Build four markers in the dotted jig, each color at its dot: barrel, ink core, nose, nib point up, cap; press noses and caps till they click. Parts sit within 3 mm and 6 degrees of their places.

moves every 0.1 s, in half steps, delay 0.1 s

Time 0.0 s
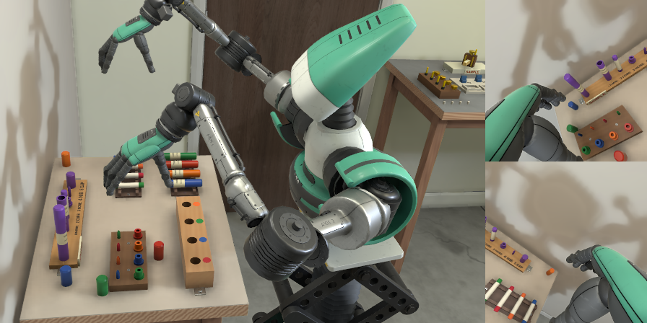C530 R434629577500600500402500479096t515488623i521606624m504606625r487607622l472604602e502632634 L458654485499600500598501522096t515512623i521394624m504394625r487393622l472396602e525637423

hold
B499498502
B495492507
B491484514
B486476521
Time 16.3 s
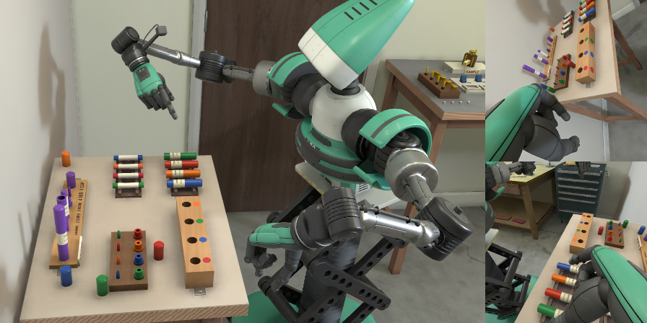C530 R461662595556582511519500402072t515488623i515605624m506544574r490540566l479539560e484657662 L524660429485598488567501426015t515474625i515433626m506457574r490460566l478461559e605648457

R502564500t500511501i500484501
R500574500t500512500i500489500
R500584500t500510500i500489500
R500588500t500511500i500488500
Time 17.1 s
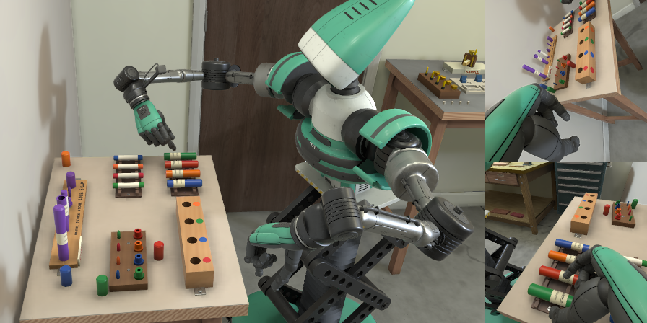C530 R461692595556582511519500402029t515514625i515573626m506543574r490540566l479539560e488665666 L524660429485598488567501426015t515474625i515433626m506457574r490460566l478461559e605648457

R502520500t500499500i500497500
R502506500500502500500t500503499i500492499m500500499r500500499l500500499
Rt500504500i500499500m500501500r500499500
Rt500505499i500497499m500501500r500499500
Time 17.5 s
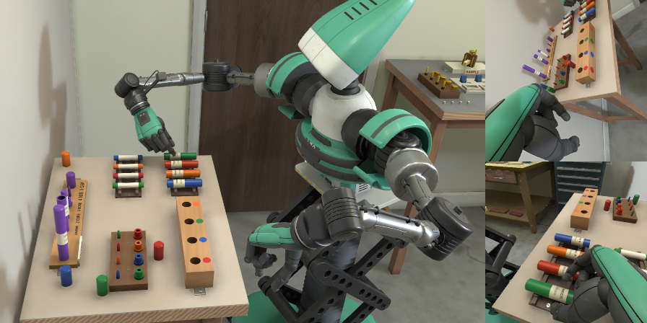C530 R461695594556582511519500402021t515519624i515567625m506543574r490540566l479539560e489667667 L524660429485598488567501426015t515474625i515433626m506457574r490460566l478461559e605648457

R500502500t500501500i500503500m500500501r500500501
R500516498t500502500
R502530496i499500500
R502532496t500501500i500499500
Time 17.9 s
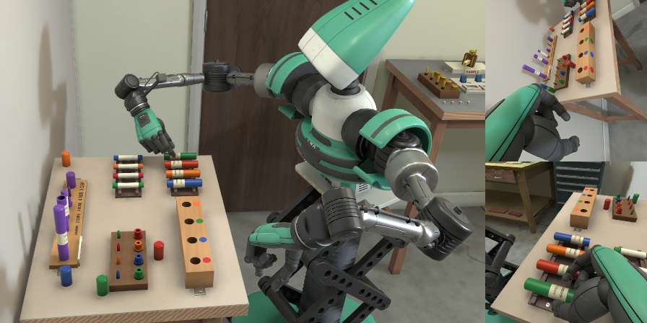C530 R461698594557582511519500402018t515523624i515569625m506544575r490540566l478539559e489668667 L524660429485598488567501426015t515474625i515433626m506457574r490460566l478461559e605648457

R500522500t500505499i500494499m500500498r500500498
R500510500t500501500i500500501m500500499r500500499
Rt500505499i500497499m500500499
Rt500500501i500501500m500500501r500500501l500500501
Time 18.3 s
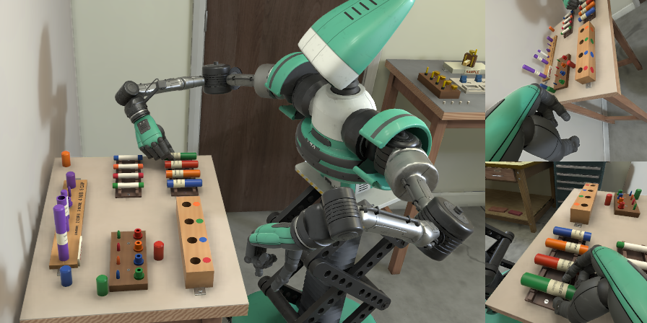C530 R461702594557582511519500402013t515527624i515566625m506543573r490540565l478539559e489668666 L524660429485598488567501426015t515474625i515433626m506457574r490460566l478461559e605648457

Rt500502500i500497499l501500500
Rt500505499i500494499m500500498r500501498l501501499
Rm500500497r500500497l501500497
Rt500505499m500500497r500500497
Rt500506499i501495499m500500497r500500497l500500498
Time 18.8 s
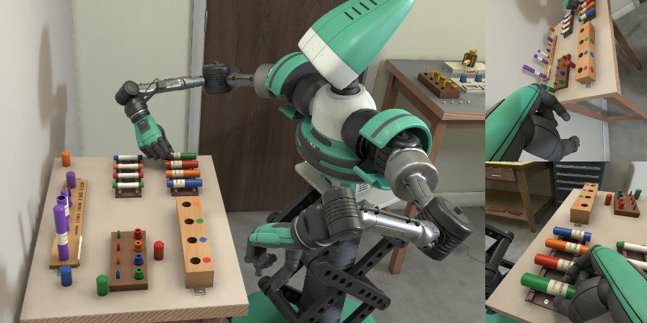C530 R461701594556582511519500402010t516528624i515562624m506543572r490541564l479539558e489668666 L524660429485598488567501426015t515474625i515433626m506457574r490460566l478461559e605648457

R500496500m500500497r500500497l500500498
R500490500i501495499m500500497r500500497l501501498
R500480500t500506499i501494499m500500497r500500497l501501498
R500470500500500502500t500503500i500497500m500500497l500501498
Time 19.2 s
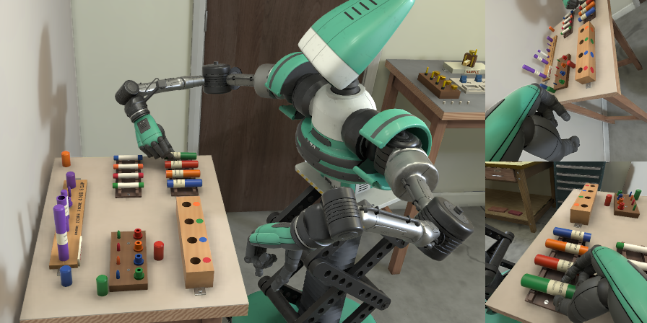C530 R461701594556582511519500402009t516529624i516562624m506543568r490540561l479539555e489668666 L524660429485598488567501426015t515474625i515433626m506457574r490460566l478461559e605648457

R504462496499500508500m500501498r500501499
R507458489496498517500t500503499m500501500r500502499
R511452475492496523500t500505499i500495499e501478510
R514452460489496529500
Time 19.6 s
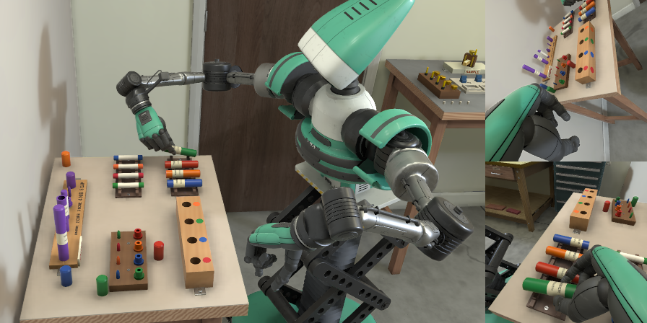C530 R462694593552585510519500402009t515529624i516562625m506544566r490541559l479540553e489666668 L524660429485598488567501426015t515474625i515433626m506457574r490460566l478461559e605648457

R518454448488494534500
R521458437488494536500
R525462431488494536500
R524466429486496536500t500505499i501494498r500500501l500500501
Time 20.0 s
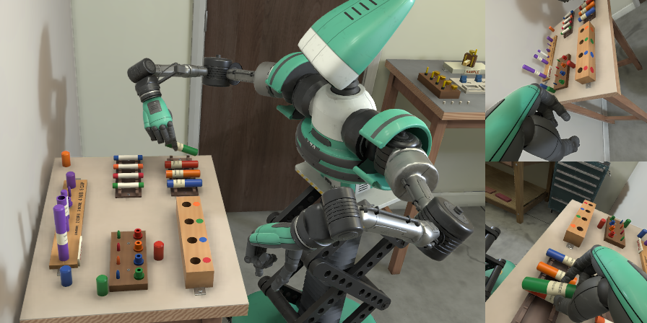C530 R465684581528596504524497403009t515529624i515562625m507544566r490542558l479540553e488663667 L524660429485598488567501426015t515474625i515433626m506457574r490460566l478461559e605649457

R524472429486496536500t500506499i501493498r499500500
R524476429486494538500t500508498i501492497m500500499l500501499
R524480429486494538500t501509498i501491498m500500498r500501498
R524482427486494536500t501510497i501490497l500501498
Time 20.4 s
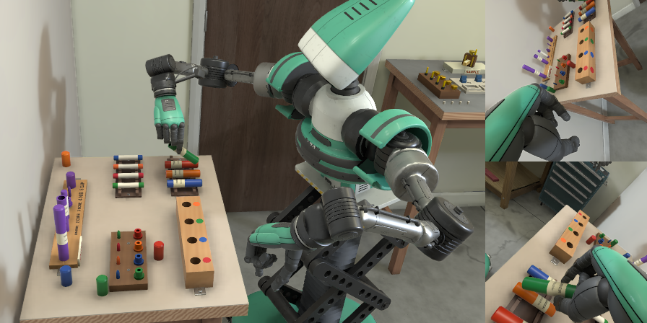C530 R468679568506600496528495404009t515529624i515561625m507544566r490542559l478541554e486663663 L524660429485598488567501426015t515474625i515433626m506457574r490460566l478461559e604649457

R526484427488496536500t502511497i502489497m500500498r500501498e482496468
R526486425488496538500t501511497
R526486427486494538500l500500499
R526488427486494536500r500500499
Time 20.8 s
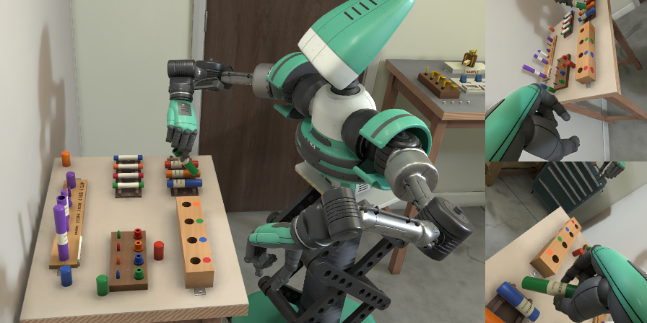C530 R472676552480597487533494406008t516530624i516561625m507544564r490543557l478542552e482663656 L524660429485598488567501426015t515474625i515433626m506457574r490460566l478461559e605648457

R524492427486494536500
R524494425486494538500
R524494425486494538500
R526496425488496538500
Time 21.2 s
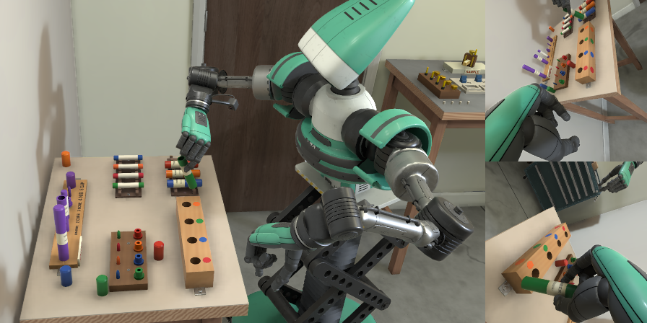C530 R477674537457587477539495408008t516530624i516561625m507544563r490543556l478541551e479664646 L524660429486598488567501426015t515474625i515433626m506457574r490460566l478461559e605648457

R524500425488496538500
R522504427486494536500
R519506436487494532500
R516510446489496527500
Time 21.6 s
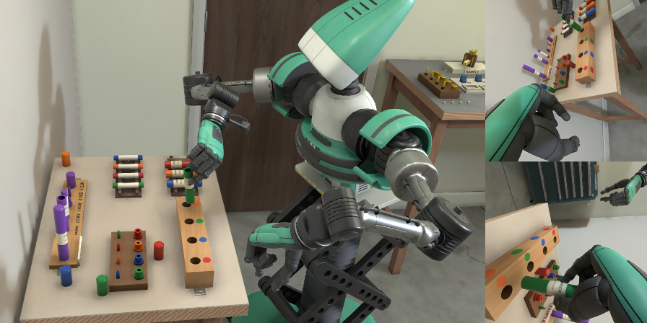C530 R481673519436569467543497410008t516530624i516561625m507544563r490543556l478541551e477667631 L524660429485598488567501426015t515474625i515433626m506457574r490460566l478461559e605648457

R512512460492498521500
R509514475494498515500
R505510487497498508500t501507498i501492497m500501499
R502508496t501504499i500495498m500500501r500500501l501500501e500498500
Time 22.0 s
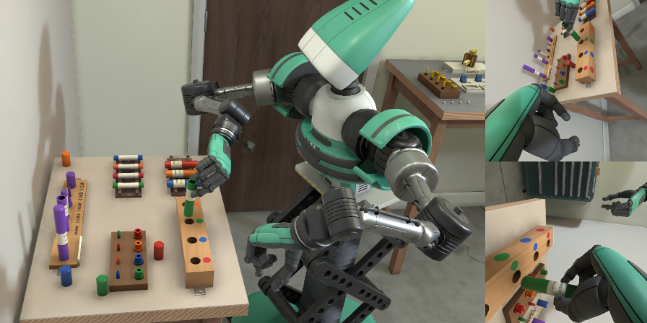C530 R483675512428558462545498411008t516530624i516561625m507544563r490543556l478541551e478669626 L524660429485598488567501426015t515474625i515433626m506457574r490460566l478461559e605648457

Rm500500502r500499502
Ri500496499m500499503l501499502
Rr500499502
hold
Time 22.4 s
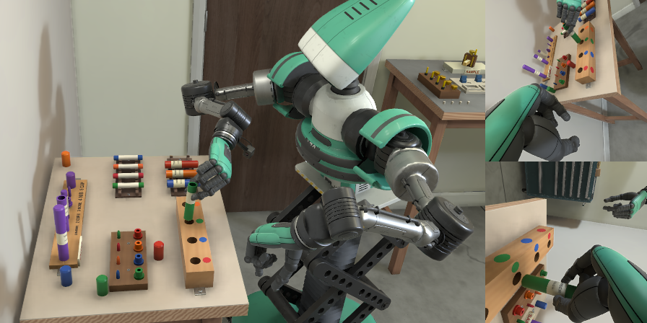C530 R483676511428558462546499411009t516529624i515562625m507544565r490542558l478541552e477669626 L524660429485598488567501426015t515474625i515433626m506457574r490460566l478461559e605648457

hold
R500500504502500498500
R503502506506500495500
R500508504504500496500
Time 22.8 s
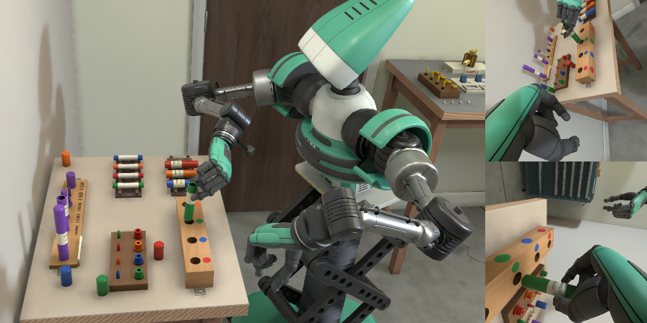C530 R483676512428558462546499411009t516529624i515562625m507544566r490542559l479540553e477669626 L524660429485598488567501426015t515474625i515433626m506457574r490460566l478461559e605648457

R500514500
R500518500
R500518500
R502514502
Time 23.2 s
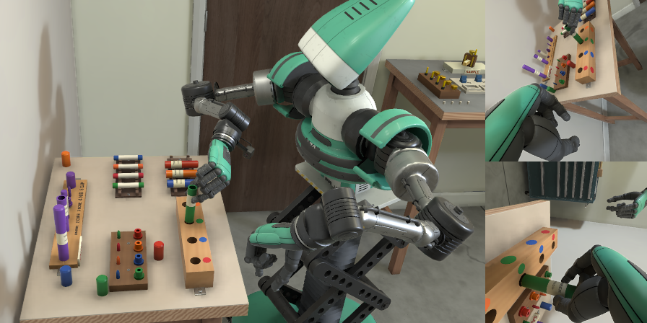C530 R484679512429560463546499411009t516529624i515562625m507544566r490542559l479540553e478670627 L524660429485598488567501426015t515474625i515433626m506457574r490460566l478461559e605648457

hold
hold
hold
hold
R494518497505500493500
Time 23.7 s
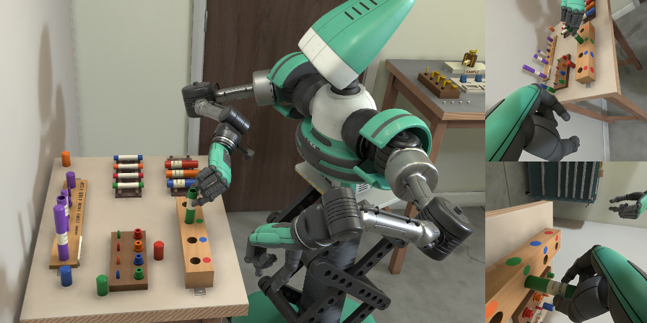C530 R484680512429560463546499411009t516529624i515562625m507544566r490542559l479540553e478670627 L524660429485598488567501426015t515474625i515433626m506457574r490460566l478461559e605648457

R491538493509500489500t499504499i501494498m500500501r500500501l500500501
R493544495
R498532498
R500518502
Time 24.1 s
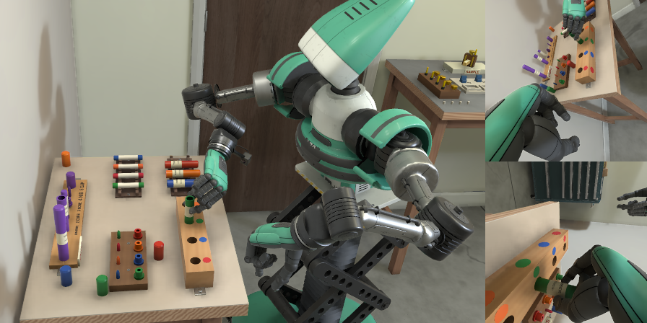C530 R483686511432565466546501411009t516529624i516561625m507544566r490542559l478540554e478672626 L524660429485598488567501426015t515474625i515433626m506457574r490460566l478461559e605648457

hold
hold
hold
R500498500i500497499
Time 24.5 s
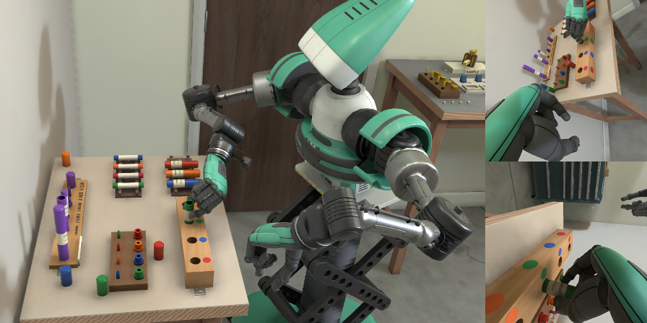C530 R483689511432565466546501411009t515529624i516561625m507544566r490542560l478540554e479673627 L524660429485598488567501426015t515474625i515433626m506457574r490460566l478461559e605648457

R500496500t500501500i500499500
Rt500499500i500501500
R500494500t500498500i500501500
R502486500t500498500i500502500
R500474500500500498500t500501500i500499500
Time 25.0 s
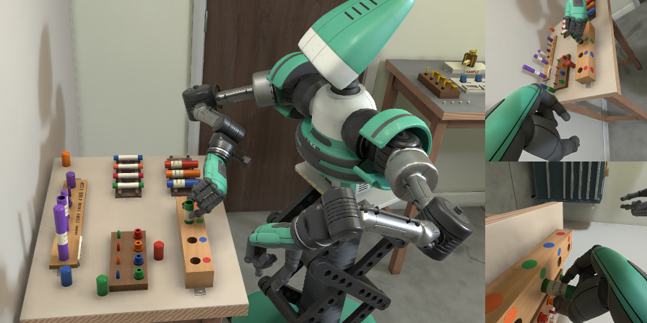C530 R483688511432565466546501411012t515527624i515563625m507544567r490542560l478540554e479672627 L524660429485598488567501426015t515474625i515433626m506457574r490460566l478461559e605648457

R500462502503502492500t500498500i500503500m500500501r500500501l500500501
R496452504506504483500t500497500i500505500m500499503r500500502l500499502
R493440511507504475500m500499504l501499503
R490434523511506471500i500504500m500499504r500500502l501499503
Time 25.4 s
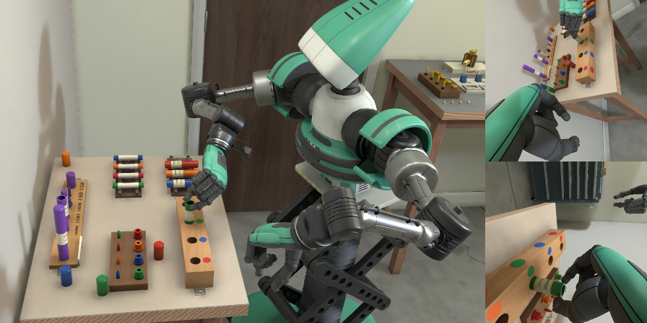C530 R483681512436569468545500410014t515526624i516565625m507544568r490542561l478540555e478669625 L524660429485598488567501426015t515474625i515433626m506457574r490460566l478461559e605648457

R485436544512506466500r500500502
R480444560512506462500m500500502r500500502l500500502
R476460573512506462500m499501503r500500502l500500502
R475476581512506462500e502486554
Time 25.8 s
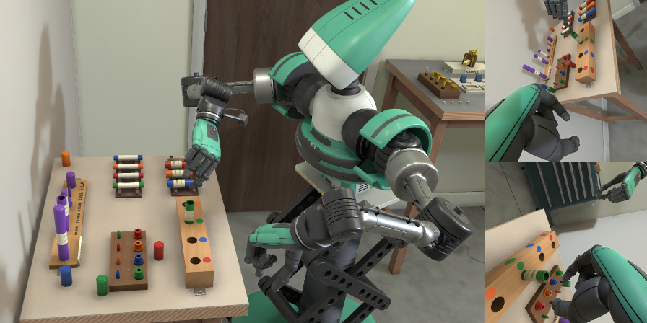C530 R480670520452584476541497409017t515524624i516569625m507543572r490542563l479539558e476663627 L524660429485598489567501426015t515474625i515433626m506457574r490460566l478461559e605648457

R473494583514506462500r500499501
R473504583514508460500r500499501
R473516583514508460500
R473522583514508462500r500499501
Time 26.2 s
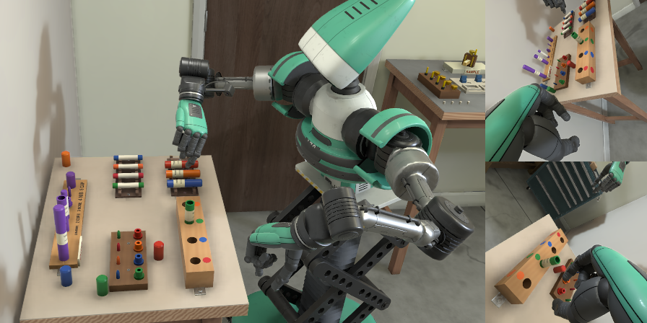C530 R475668539479597487535495406018t515524624i516570625m506543574r490541565l479539559e478662641 L524660429485598489567501426015t515474625i515433626m506457574r490460566l478461559e605648457

R473526581514506462500
R474530579514506462500
R474536577514506462500
R474540577514506462500
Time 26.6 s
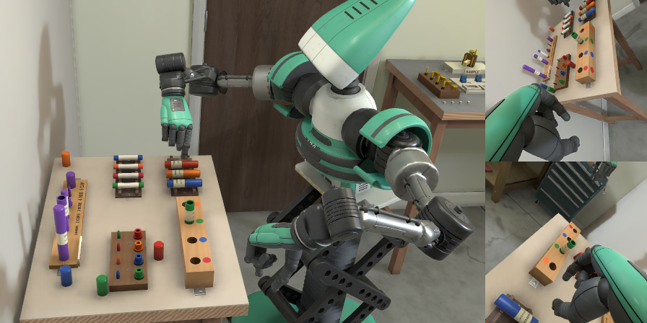C530 R471673555505600496529495404018t515524624i516570625m506543574r490540566l479539559e481665651 L524660429485598489567501426015t515474625i515433626m506457574r490460566l478461559e605648457

R474542575514506462500
R476544573514508462500
R477550569514508462500e515506531
R479554567512506462500
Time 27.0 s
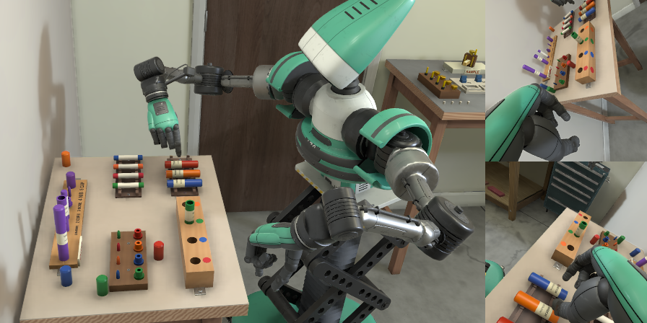C530 R467681569528596503524497403018t515524624i516570625m506543574r490540566l479539559e484667657 L524660429485598489567501426015t515474625i515433626m506457574r490460566l478461559e605648457

R480554557512504466500
R484550542511504471500
R491542525508504479500
R496532515504502485500
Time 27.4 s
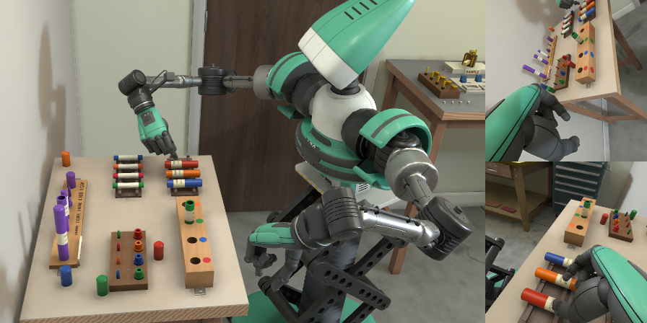C530 R464692581552585510519500402018t515524624i516570625m506543574r490540566l479539559e486670660 L524660429485598488567501426015t515474625i515433626m506457574r490460566l478461559e605648457

R499516506503500492500
R500506502
hold
hold
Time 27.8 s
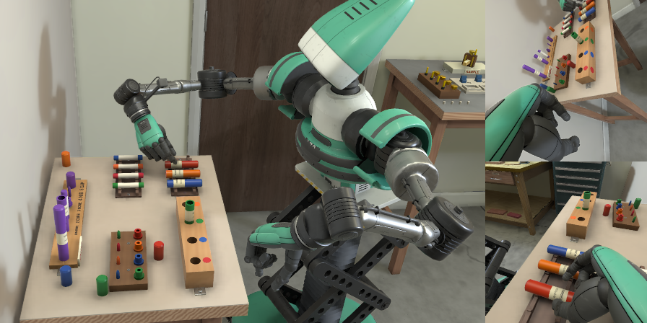C530 R464695583556582511519500402018t515524624i516570625m506543574r490540566l479539559e486671660 L524660429485598488567501426015t515474625i515433626m506457574r490460566l478461559e605648457

R500516500
R500532500t500502500
R500534500t500503500
R500522500t500507499i500495500m500500498r500501498l500500499
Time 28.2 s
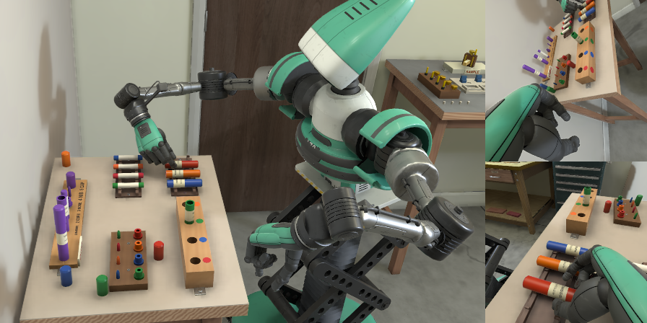C530 R463700583556582511519500402017t515525624i516570625m506543574r490540566l479539559e486672660 L524660429485598488567501426015t515474625i515433626m506457574r490460566l478461559e605648457

Rt500501500i500498500m501500500r500501500l501500500
Rt500503500i500498500
R500500500t500498500i499500500m500500501r500500501l500500501
Rt500503500i499497500
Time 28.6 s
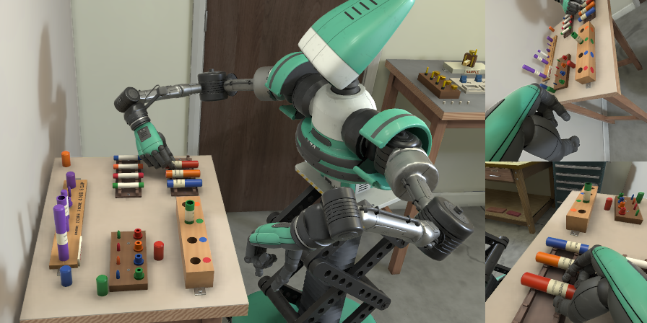C530 R464701583556582511519500402012t515528624i516567625m507543574r490541566l479539559e487672660 L524660429485598488567501426015t515474625i515433626m506457574r490460566l478461559e605648457

Rt500504500
Rt500504500i500496500
Rt499499500i500496500
Rt500501500i501498500
Rt500506498i501495498m500500498r500500498l500500498
